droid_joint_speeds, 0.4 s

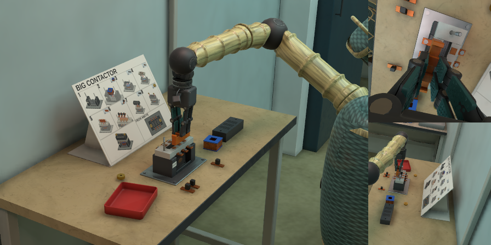R joints 119 19 82 98 -63 -88 -9, 655 101 152, 1 0 -100, 100 -8 1, 15. Torso joints 442. Camera -101 1670 937, 39 -83 -40, -90 -44 1

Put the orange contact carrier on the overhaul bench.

[-0.01, 0.04, -0.02, 0.47, -0.04, 0.21, 0.38, 0.94, 0.004]
